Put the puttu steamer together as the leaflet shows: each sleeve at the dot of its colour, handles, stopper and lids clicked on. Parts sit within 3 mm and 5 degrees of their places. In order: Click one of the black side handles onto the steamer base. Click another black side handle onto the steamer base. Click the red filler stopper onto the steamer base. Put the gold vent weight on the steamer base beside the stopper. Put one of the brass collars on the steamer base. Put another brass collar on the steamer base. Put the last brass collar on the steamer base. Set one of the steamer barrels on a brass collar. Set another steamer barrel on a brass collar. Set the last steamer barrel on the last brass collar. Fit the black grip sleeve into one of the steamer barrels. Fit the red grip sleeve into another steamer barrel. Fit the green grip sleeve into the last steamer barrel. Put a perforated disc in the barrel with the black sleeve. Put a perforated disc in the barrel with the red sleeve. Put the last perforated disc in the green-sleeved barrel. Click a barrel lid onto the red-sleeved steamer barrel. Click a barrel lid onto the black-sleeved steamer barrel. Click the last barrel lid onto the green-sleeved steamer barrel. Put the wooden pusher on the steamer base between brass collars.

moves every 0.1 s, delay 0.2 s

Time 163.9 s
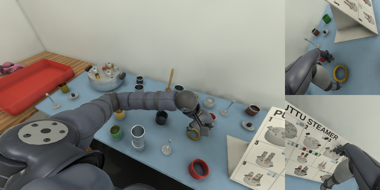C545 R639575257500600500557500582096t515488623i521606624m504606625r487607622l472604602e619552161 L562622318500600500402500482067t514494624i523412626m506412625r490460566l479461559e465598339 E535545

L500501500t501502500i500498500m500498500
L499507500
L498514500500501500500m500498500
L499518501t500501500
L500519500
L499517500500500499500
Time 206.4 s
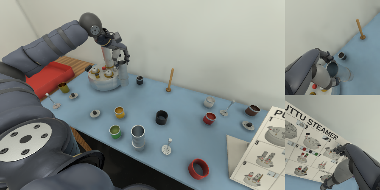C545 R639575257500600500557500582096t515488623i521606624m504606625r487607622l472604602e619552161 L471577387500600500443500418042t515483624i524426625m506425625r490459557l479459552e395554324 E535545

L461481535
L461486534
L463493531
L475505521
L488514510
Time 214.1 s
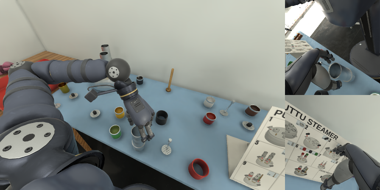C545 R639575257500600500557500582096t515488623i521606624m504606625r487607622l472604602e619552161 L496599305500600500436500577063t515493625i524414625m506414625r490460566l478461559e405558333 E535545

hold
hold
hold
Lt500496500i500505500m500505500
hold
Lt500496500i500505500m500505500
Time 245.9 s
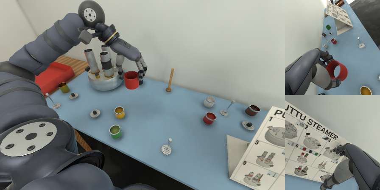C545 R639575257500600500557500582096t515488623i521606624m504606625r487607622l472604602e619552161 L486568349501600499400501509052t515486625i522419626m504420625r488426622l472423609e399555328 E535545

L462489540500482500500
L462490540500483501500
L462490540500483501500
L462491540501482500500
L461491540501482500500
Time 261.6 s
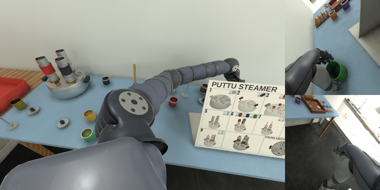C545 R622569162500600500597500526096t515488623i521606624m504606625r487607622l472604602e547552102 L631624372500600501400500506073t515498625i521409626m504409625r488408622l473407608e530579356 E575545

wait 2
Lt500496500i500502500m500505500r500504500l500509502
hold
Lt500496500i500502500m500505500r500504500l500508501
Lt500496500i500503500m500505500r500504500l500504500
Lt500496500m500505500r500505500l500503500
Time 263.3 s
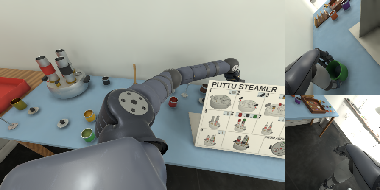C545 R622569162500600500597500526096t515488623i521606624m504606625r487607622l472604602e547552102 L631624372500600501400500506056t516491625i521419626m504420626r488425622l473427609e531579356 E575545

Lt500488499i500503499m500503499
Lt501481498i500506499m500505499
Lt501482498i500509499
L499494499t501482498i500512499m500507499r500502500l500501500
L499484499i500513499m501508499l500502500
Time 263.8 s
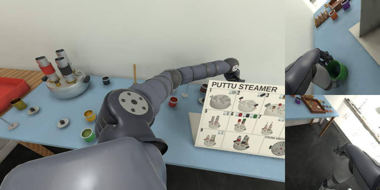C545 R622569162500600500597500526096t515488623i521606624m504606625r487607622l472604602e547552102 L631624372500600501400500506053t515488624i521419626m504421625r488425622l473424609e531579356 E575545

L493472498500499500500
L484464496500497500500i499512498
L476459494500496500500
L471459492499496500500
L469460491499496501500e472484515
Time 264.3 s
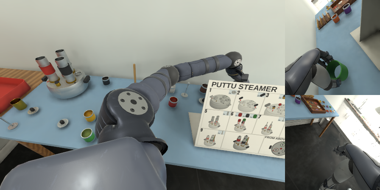C545 R622569162500600500597500526096t515488623i521606624m504606625r487607622l472604602e547552102 L628613371500600501400500504052t516488624i521420626m504422626r488427622l473425609e526576359 E575545

L469461490500495501500
L468461490500495500500
L467461490499495500500
L466461491499495501500
L466462490499495501500
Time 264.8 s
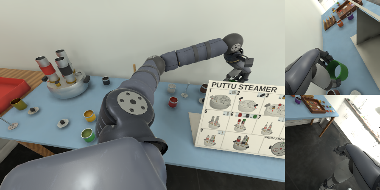C545 R622569162500600500597500526096t515488623i521606624m504606625r487607622l472604602e547552102 L611592367500600501400501495052t516488625i521420625m504422626r488427622l473425609e511569367 E575545

L466463490499495501500
L465463490499495501500
L464463490499495501500
L464464490499495500500
L464466490500495500500
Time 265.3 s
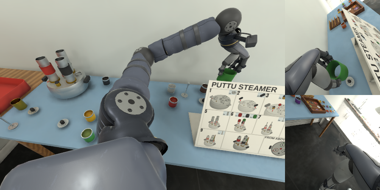C545 R622569162500600500597500526096t515488623i521606624m504606625r487607622l472604602e547552102 L593572361500600500401500485052t516488625i521420625m504422626r488427622l473425609e499561370 E575545

L464468490500495501500
L469476491499496501500
L477488493499497501500
L486497496499498501500
L494500498
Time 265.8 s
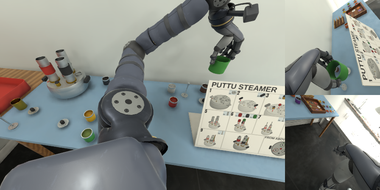C545 R622569162500600500597500526096t515488623i521606624m504606625r487607622l472604602e547552102 L574555356500600500403500476052t516488625i521420625m504422626r488427622l473425609e490556371 E575545

L499500500500500500500
hold
hold
B500500502
B500500510
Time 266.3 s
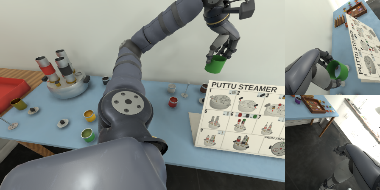C545 R622569162500600500597500526096t515488623i521606624m504606625r487607622l472604602e547552102 L571555355500600500403500474052t516488625i521420625m504422626r488427622l473425609e487555371 E575545

B500500523
R500500501 L499500501 B500500537
R500499502 B500500547
R500499502 L498500501 B500500556
L499500500500499500500 B500500564
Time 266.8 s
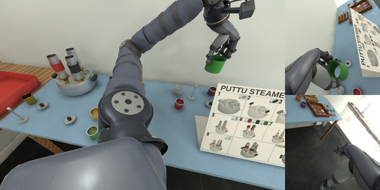C545 R622569162500600500597500526096t515488623i521606624m504606625r487607622l472604602e545552101 L570555355500600500403500474052t516488625i521420625m504422626r488427622l473425609e490555371 E575545

R500500501 L499500500 B500500571
B500500575
B500500577
B500500578
L499499500 B500500576
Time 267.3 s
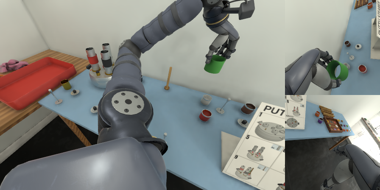C545 R623569162500600500597500526096t515488623i521606624m504606625r487607622l472604602e544552100 L570555355500600500404500474052t516488625i521420625m504422626r488427622l473425609e491555371 E575545

B500500572
L500499500 B500500567
B500500560
R500500499 B500500551
L501500499 B500500540
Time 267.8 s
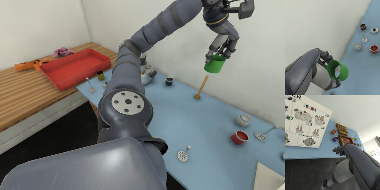C545 R623569162500600500597500526096t515488623i521606624m504606625r487607622l472604602e545552101 L570555355500600500404500474052t516488625i521420625m504422626r488427622l473425609e490555371 E575545

B500500528
R500500498 B500500516
R499500498 L501500498500501500500
R499500498
hold
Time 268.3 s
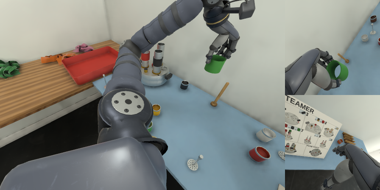C545 R623569162500600500597500526096t515488623i521606624m504606625r487607622l472604602e547552102 L570555355500600500404500474052t516488625i521420625m504422626r488427622l473425609e487555371 E575545

R500500500 L500499500
hold
hold
hold
L495499511500498500500
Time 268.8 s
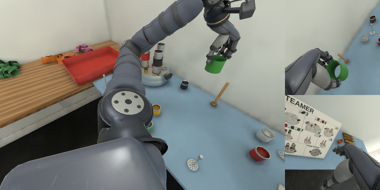C545 R622569162500600500597500526096t515488623i521606624m504606625r487607622l472604602e547552102 L571555355500600500403500474052t516488625i521420625m504422626r488427622l473425609e487555371 E575545

L489498523500496500500
L484497535500494500500
L480497543500493500500t502481497i500511499m499507498
L478497548500492500500
L478497549500492500500
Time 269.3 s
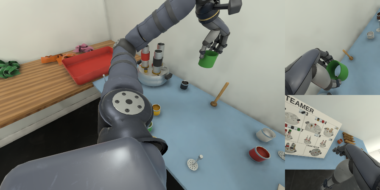C545 R622569162500600500597500526096t515488623i521606624m504606625r487607622l472604602e547552102 L566554366500600500405500468052t516488625i521420625m504422626r488427622l473425609e481554370 E575545

L478497550501491500500
L478498550501491500500
L478498550500491500500
L477499550500492500500t500482498
L477499550501492500500
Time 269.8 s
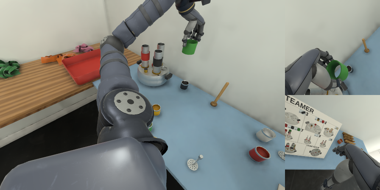C545 R622569162500600500597500526096t515488623i521606624m504606625r487607622l472604602e547552102 L554552393500600500411500454052t517487624i521420626m503422625r488427622l473425609e469550368 E575545

L478500550501491500500
L479501549501491500500
L479501549501492500500
L478502550501492500500t499481498m501506499
L478505549501491500500
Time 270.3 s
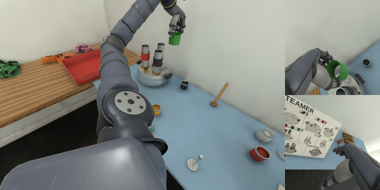C545 R622569162500600500597500526096t515488623i521606624m504606625r487607622l472604602e547552102 L542553420500600500420500440052t517488624i521420626m503422625r488427622l473425609e470550368 E575545

L480510546501492500500
L483514541501493500500
L490518526501495501500
L496519511
L499511503501499500500
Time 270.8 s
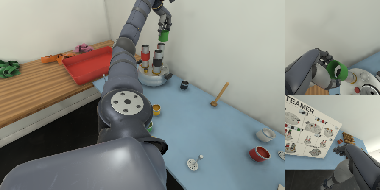C545 R622569162500600500597500526096t515488623i521606624m504606625r487607622l472604602e547552102 L531558444501600499429500429052t515488625i521420626m504422626r488427622l473425609e481552370 E575545

hold
hold
L501500500
hold
L500502500
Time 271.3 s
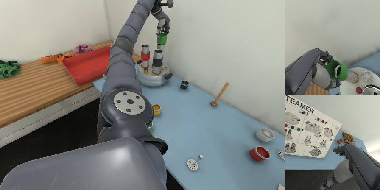C545 R622569162500600500597500526096t515488623i521606624m504606625r487607622l472604602e547552102 L530562446500600500430500429052t515488625i521420626m504422626r488427622l473425609e479553370 E575545

L500504500500500501500
L500506500501501502500
L500506500
L500505500
L500505499
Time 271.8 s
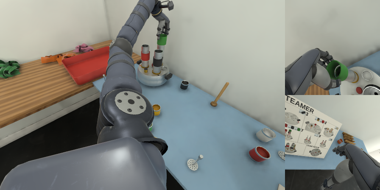C545 R622569162500600500597500526096t515488623i521606624m504606625r487607622l472604602e547552102 L530564446498600501429499429052t515488625i521420626m504422626r488427622l473425609e478553370 E575545

L500504499
Lt502482497m500507498
hold
hold
L500510500500499500500
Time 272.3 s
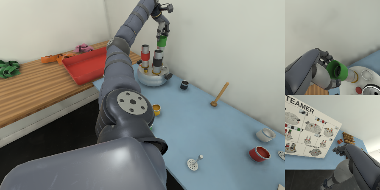C545 R622569162500600500597500526096t515488623i521606624m504606625r487607622l472604602e547552102 L530566446498600501429500429052t515488625i521420626m504422625r488427622l473425609e475552370 E575545

L500520500
L499528500
L499531500
L500530500
L500526500e491498497
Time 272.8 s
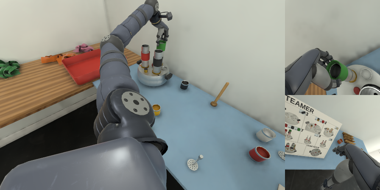C545 R622569162500600500597500526096t515488623i521606624m504606625r487607622l472604602e547552102 L530576446498600501430499429052t516488624i521420626m503422625r488427622l473425609e469550368 E575545

L500520500e495502499
L500513500e497501499
L500506500
hold
hold
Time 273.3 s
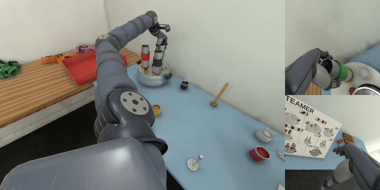C545 R622569162500600500597500526096t515488623i521606624m504606625r487607622l472604602e547552102 L530587446498600501430500429052t516488624i521420626m503422625r488427622l473425609e465549367 E575545

Lt500481498m501507499
hold
L500500500t500491499i500506499m500503499
Lt501500500i499500500m499500500
Lt500502500i500498500m499499500r500498500l500498500
Lt500502500i500497500m500497500r500497500l500497500
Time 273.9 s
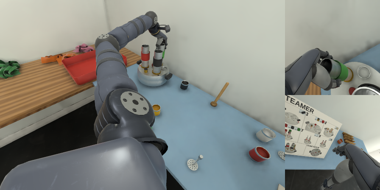C545 R622569162500600500597500526096t515488623i521606624m504606625r487607622l472604602e547552102 L530587446498600501430500429052t516488624i521420625m504422625r488427622l473425609e465549367 E575545

Lt500503500i500496500m500496500r500495500l500495500
Lt500507500i500493500m500491500r500488500l500489500
Lt499506500m500492500r500486500l500489500
Li500496500m501494500
Lt499501500l501497499
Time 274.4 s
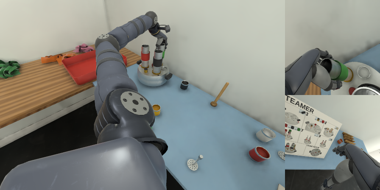C545 R622569162500600500597500526096t515488623i521606624m504606625r487607622l472604602e547552102 L530587446498600501430500429065t516494625i521413626m503415625r488418622l472416610e465549367 E575545

Ll500497499
L500494500t500499500
L500484499t500499500
L500474500
L500465500
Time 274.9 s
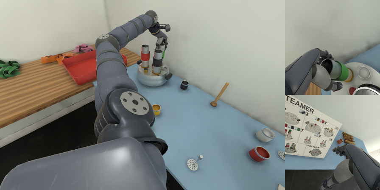C545 R622569162500600500597500526096t515488623i521606624m504606625r487607622l472604602e547552102 L530585446498600501430500429070t515496625i521411626m504411625r488411622l473409609e465549367 E575545

L500466500
L500472500
L499483499
L499493499
L500498500
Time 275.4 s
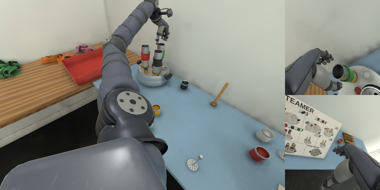C545 R622569162500600500597500526096t515488623i521606624m504606625r487607622l472604602e547552102 L530570446499600501430500429070t515496625i521411626m504411625r488411622l472408608e471551369 E575545

hold
hold
Li500499500
Lt500504500i501495500m500497500r500506499l500502501
Lt500510500i502491500m501492500r500529490l502519503
Lt500514499i502486499m502486500r502547467l506545490
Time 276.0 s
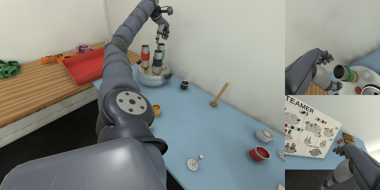C545 R622569162500600500597500526096t515488623i521606624m504606625r487607622l472604602e547552102 L530569446498600501430500429070t515496624i521411626m504411625r488411622l472408608e473552369 E575545

Lt500512499i502491500m502486500r503540452l507551464
Li501493499r502518458l504531451
L499500500t500503499r501504476l501507462
Lr500500492
Lr500501497l500499496
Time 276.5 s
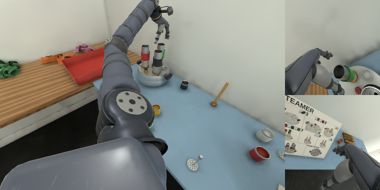C545 R622569162500600500597500526096t515488623i521606624m504606625r487607622l472604602e547552102 L530569446498600501430500429096t515511623i524396625m506395626r490460575l479464577e473552369 E575545

Lr500500498l500500499
Ll500500499
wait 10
E493500
E471500
E439500
E408500
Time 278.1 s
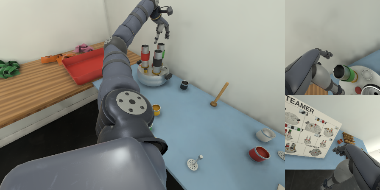C545 R623569163500600500596500526096t515488623i521606624m504606625r487607622l472604602e548552102 L529569446498600501430500428096t515512623i524394624m506394626r490460566l478461560e472552369 E575545

E387500
E384500
E400500
E432500
hold
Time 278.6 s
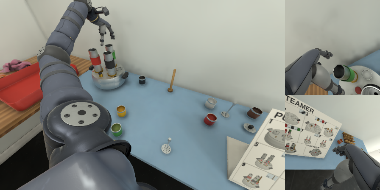C545 R641569224500600500575500566096t515488623i521606624m504606625r487607622l472604602e600552137 L432569437498600500469500405096t515512623i524394624m506394626r490460566l478461560e415552343 E549545

hold
hold
hold
hold
hold
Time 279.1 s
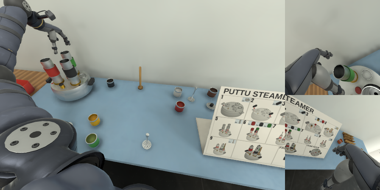C545 R639569257500600500557500582096t515488623i521606624m504606625r487607622l472604602e620552163 L386569415498600500492500400096t515512623i524394624m506394626r490460566l478461560e391552320 E535545

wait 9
L512501498t500487502i500510501m500507500
L525502496500502500500t500483502i500514501m500512500
L538503492500503500500t500485501i500513501m500511500
L546504490500504499500t500489500i500511500m500511500
L551506489500504499500t500490500i500511500m500512500
L553506490500504499500t500487500i500510500m500512500
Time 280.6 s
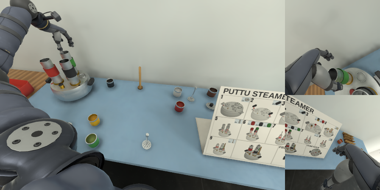C545 R639569257500600500557500582096t515488623i521606624m504606625r487607622l472604602e620552163 L395570414498600500490500400076t515497625i524408626m506404626r490460566l478461560e389550316 E535545

L553506490500504500500t500488500i500511500m500512500
L553507490500504500500t500490500i500512500m500512500
L553507490500505499500t500491500i500512500m500512500
L553506489500505499500t500496500i500506500m500508500
L553506489500504499500t500496500i500504500m500506500
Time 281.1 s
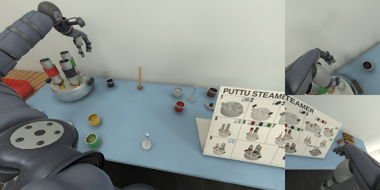C545 R639569257500600500557500582096t515488623i521606624m504606625r487607622l472604602e620552163 L423573408498600500483500401043t515481625i524424626m506422626r490460566l478461560e388549315 E535545

L553506490499504499500t500499499i500502499m500501499
L553506490499504500500t500493498i500505499m500504499r500500499l501500499
L553507490500504500500t500497499i500502499m500502499r500499500l501500500
L553507489500505500500t500493498i500504499m500504499r500500499l500500499
L553507489500505500500t501489498i499505499m500505499r500500497l500500497
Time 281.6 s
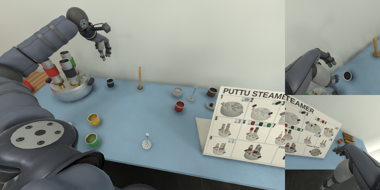C545 R639569258500600500557500582096t515488623i521606624m504606625r487607622l472604602e620552163 L452576402499600500475500403027t515474624i524433625m506431625r490460566l479461559e395555324 E535545

L553507490500504499500t501489497i499505499m500505498r500500497l501500497
L553508490500504499500t500506502i500496501m500498501r500500501l500500501
L553507490500504500500t499510503r500500502l500500502e534511522
L553507489500504500500
L553507489500505500500r500500501l500500501
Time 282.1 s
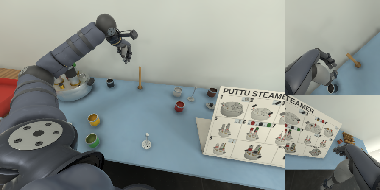C545 R639569258500600500557500582096t515488623i521606624m504606625r487607622l472604602e620552163 L481580397499600500467500405011t516463622i523438624m506437623r490460563l479461557e409564336 E535545

L553508489500505500500
L553508490500504500500
L553508490500504499500
L552509489500504499500
L552509489500504500500
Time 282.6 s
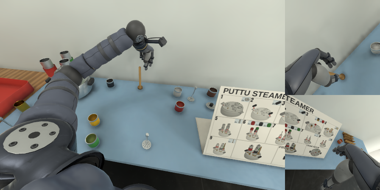C545 R639569257500600500557500582096t515488623i521606624m504606625r487607622l472604602e620552163 L510584391499600500460500408025t515473625i523433625m506433625r490460566l478461559e430569346 E535545

L553509490500504500500e542502506
L553509490500504499500
L552510489500504499500
L552510489501505500500
L552511490501505500500
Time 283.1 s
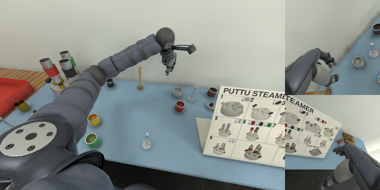C545 R639569257500600500557500582096t515488623i521606624m504606625r487607622l472604602e620552163 L538589386499600500453499412025t515473625i523433625m506433625r490460566l478461559e453572350 E535545

L551512490500504499500
L549514490500503499500
L545515491501503499500
L533516493501503499500
L521514496e515502494
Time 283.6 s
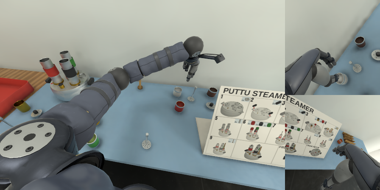C545 R639569258500600500557500582096t515488623i521606624m504606625r487607622l472604602e620552163 L566595380499600500446499416025t515473625i523433625m506433625r490460566l478461559e477573347 E535545

L509509498500501500500e506501497
Le501499500
hold
hold
L499508499500500499500
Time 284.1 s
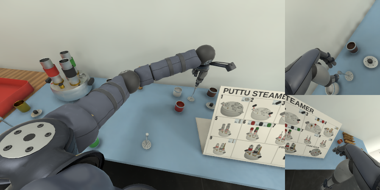C545 R639569258500600500557500582096t515488623i521606624m504606625r487607622l472604602e620552163 L576601378499600500444500417025t515473625i523433625m506433625r490460566l478461559e485573344 E535545

L499517499
L499519499
L499515500
L499509500
L500503500
